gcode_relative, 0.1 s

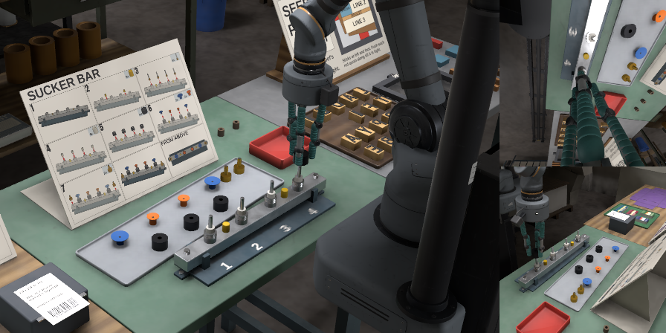R 439 -160 136, -1 0 -100, 55 84 -1, 31. Camera -469 1064 1046, 55 -64 -53, -74 -67 5

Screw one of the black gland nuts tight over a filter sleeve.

G91 G1 X-0.1 Y-0.1 Z-7.1 A0.0 B0.0 C0.0 S22.4
